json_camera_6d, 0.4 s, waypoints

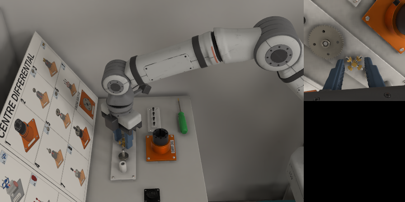R -81 112 1042, 1 76 65, 73 44 -53, 34. Base. Camera 794, -2 -76 -65
{"arm": {"position": [-0.081, 0.112, 1.042], "rotation": [0.686, -0.483, 0.545, 0.728, 0.440, -0.526], "gripper": 0.034}, "base": [0.000, 0.000, 0.000]}

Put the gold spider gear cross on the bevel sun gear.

{"arm": {"position": [-0.081, 0.111, 1.042], "rotation": [0.686, -0.483, 0.545, 0.728, 0.440, -0.526], "gripper": 0.020}, "base": [0.000, 0.000, 0.000]}
